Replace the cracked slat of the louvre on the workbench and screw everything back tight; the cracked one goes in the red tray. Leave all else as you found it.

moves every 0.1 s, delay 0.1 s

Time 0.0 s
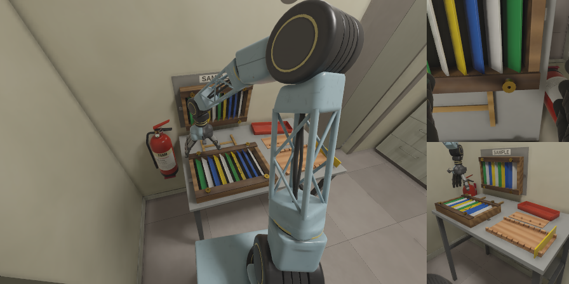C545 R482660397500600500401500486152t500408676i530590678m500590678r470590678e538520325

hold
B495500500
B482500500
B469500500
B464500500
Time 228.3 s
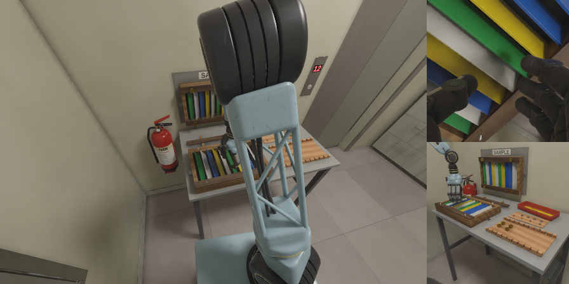C545 R518669391500600499587499450050t500462676i530536678m500536678r470536678e506519312

R487500550501449501500
R487500551501449501500
R487500552501448501500
R487500552501447500500
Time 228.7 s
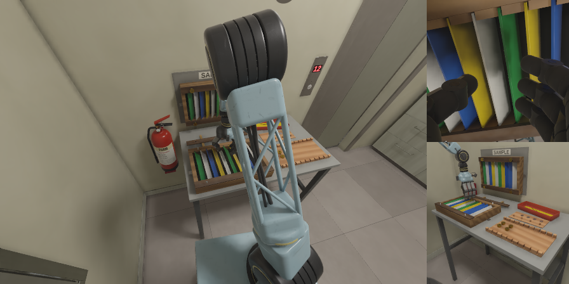C545 R513670411500600499598500519050t500462676i530536678m500536678r470536678e509525326

R486500551501447500500
R487500552501448501500
R487500551500448501500
R488502551500448501500
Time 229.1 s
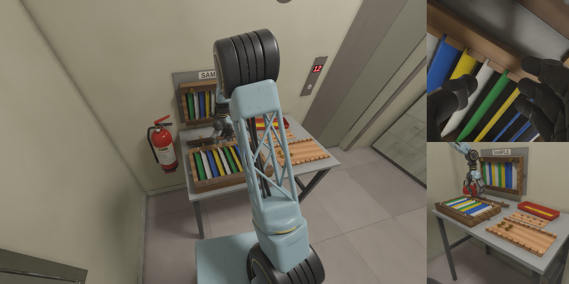C545 R508669434500600499553500585050t500462676i530536678m500536678r470536678e513534340

R487506548501451500500
R489511541501458501500
R491517532501467501500
R494524523501476501500
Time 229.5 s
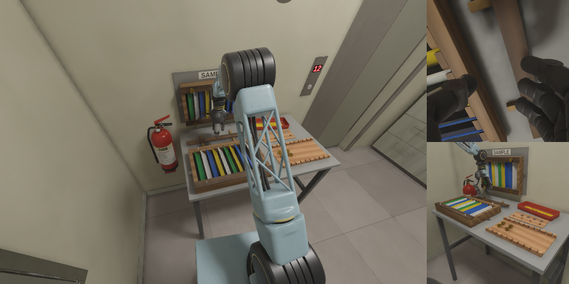C545 R504672450500600499500501600050t500462676i530536678m500536678r470536678e518545353

R496527516501484500500
R497526510501490500500
R499522506501494500500
R499516503501496500500
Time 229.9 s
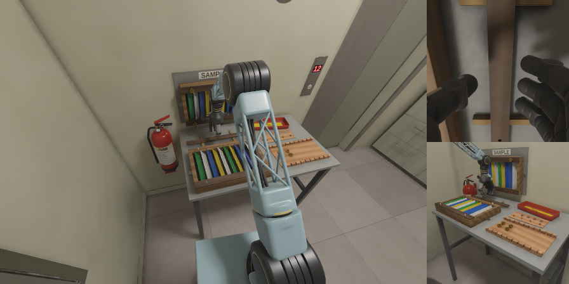C545 R502683456500600499479501598050t500462676i530536678m500536678r470536678e518552360

R499509502
R499504501500499500500
hold
hold
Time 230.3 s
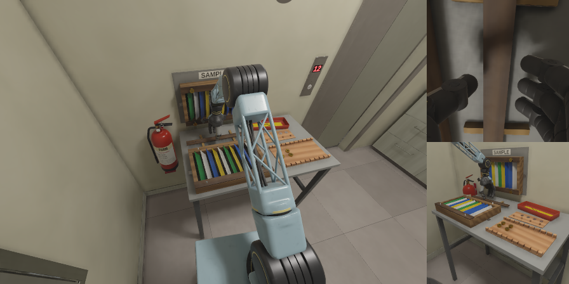C545 R502686457500600500476500597050t500462676i530536678m500536678r470536678e518554361

hold
R501503499
R501508499
R501513499
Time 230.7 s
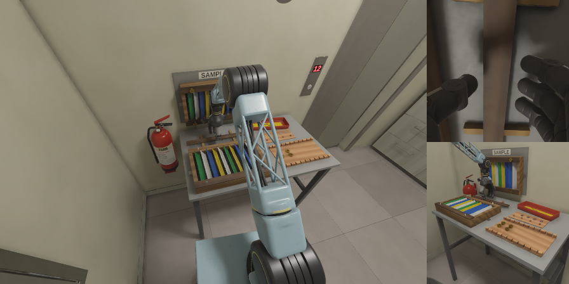C545 R502688457500600500476500597050t500462676i530536678m500536678r470536678e518554362

R500515500
R500512500
R500508499
hold
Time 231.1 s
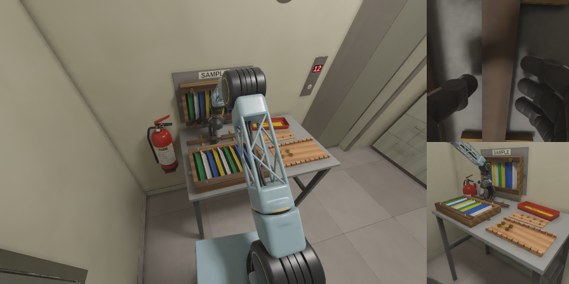C545 R502692457500600500476500597050t500462676i530536678m500536678r470536678e518557363

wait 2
R500500500t500502500i500497500m500498500r500498500
R500501500t500505500i500494500m500494500r500495500
Rt500505500
Rt500505500i500494500m500494500r500495500
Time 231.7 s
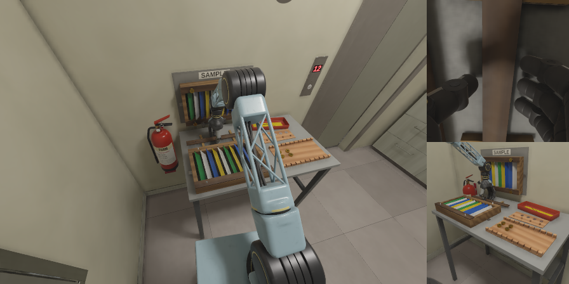C545 R502693457500600500476500597045t500465676i530532678m500533678r470533678e518557364

Rt500505500i500494500m500494500r500495500
Rt500505500i500494500m500494500r500495500
Rt500505500i500494500m500494500r500495500
Rt500500499i500499500m500500499r500495500
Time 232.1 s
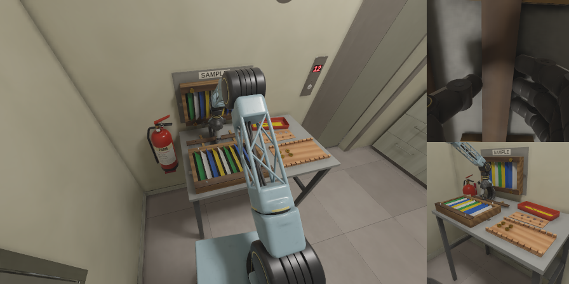C545 R502693457500600500476500597035t500468676i530527679m500527679r470527678e518557363

Rt500505499i500497499m500497499r500499500
Rt500512497i500494498m500494498r500496499
Rt500519494i500491496m500491497r500494497
Rt500519494i500490497m500490497r500492497
Rt500519494r500491497
Ri500489497
hold
R500499500t500518494
R500497500
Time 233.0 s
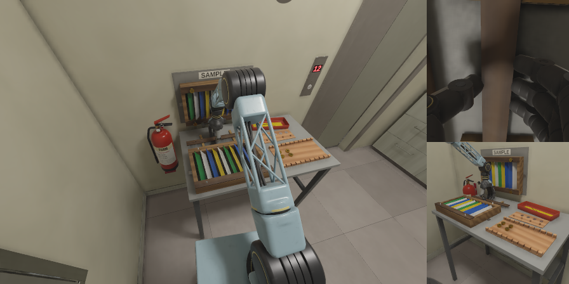C545 R502693456500600500476500597033t500470676i530526678m500526678r470527678e518557363

R500494500
R500489500
R500484500
R500479500
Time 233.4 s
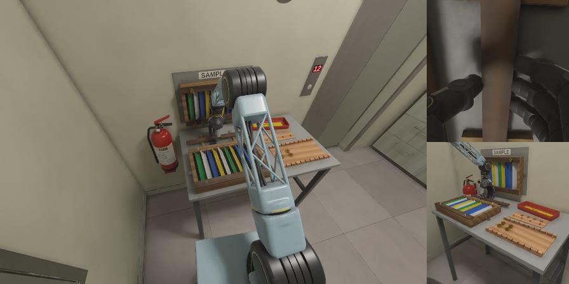C545 R502689457500600500476500597033t500470676i530526678m500526678r470527678e518555362

R500476500
R500474500
R501475496
R503478491
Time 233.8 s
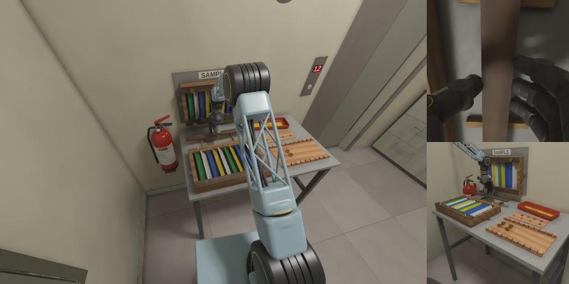C545 R502680456500600500476500597033t500470676i530526678m500526678r470527678e519550358

R505484482
R507490472
R508495466
R509499465
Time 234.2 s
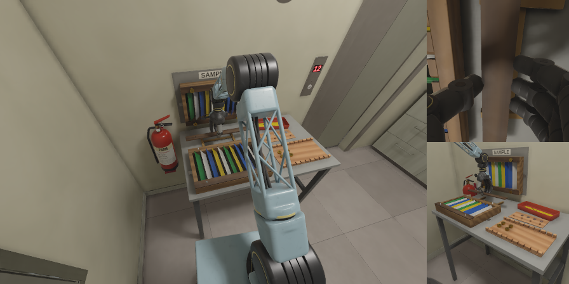C545 R504675446500600500476500597033t500470676i530526678m500526678r470527678e521542351

R507501471
R505501479
R503500487
hold
